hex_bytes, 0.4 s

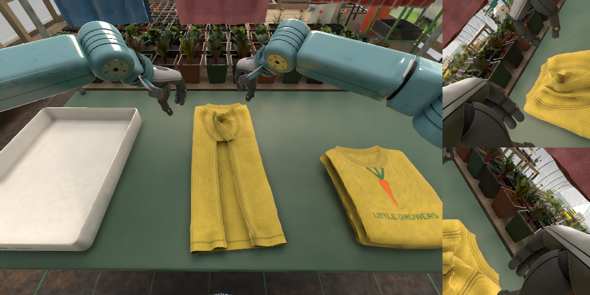R 71 330 496, 0 99 16, -37 -14 92, 32, tips 15 23 124, 21 70 125, 4 71 125. L -129 326 424, 0 100 8, -45 7 -89, 32, tips 15 -24 124, 21 -70 125, 4 -71 125. Base. Head 0 50. Camera 435, 0 77 64, 100 0 0

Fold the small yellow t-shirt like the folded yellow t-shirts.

77082984D833822921A9380080080080080080080080080078F56089D80E81355AAAB800800800800800800800800800800800800800800
